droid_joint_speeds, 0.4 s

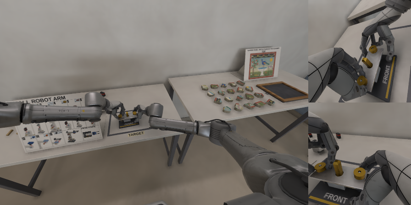R joints 44 32 -64 94 20 -43 92, 687 12 31, 3 58 -81, 100 0 4, 63, tips 12 13 134, 25 92 136, 7 92 135, -11 43 70. L joints 78 52 -100 102 50 -30 51, 682 110 74, 0 1 -100, -75 66 0, 21, tips 15 -32 134, 26 -70 136, 7 -68 135, -10 -44 65. Torso joints 671. Base. Camera 137 -17 637, 74 -15 -66, -20 -98 0

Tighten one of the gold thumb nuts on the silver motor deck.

[0.00, 0.00, 0.00, 0.00, 0.01, 0.00, 0.00, 0.35, 0.000, 0.000, 0.000, 0.000, 0.000, 0.000, 0.000, 0.000, 0.000, 0.000, 0.000, 0.000, -0.27, -0.31, 0.41, 0.13, -0.55, -1.70, 1.96, 0.72, -0.003, 0.009, 0.000, 0.000, -0.012, 0.001, 0.000, -0.013, -0.001, 0.000, 0.000, 0.000, -0.003, 0.000, 0.000, 0.000]
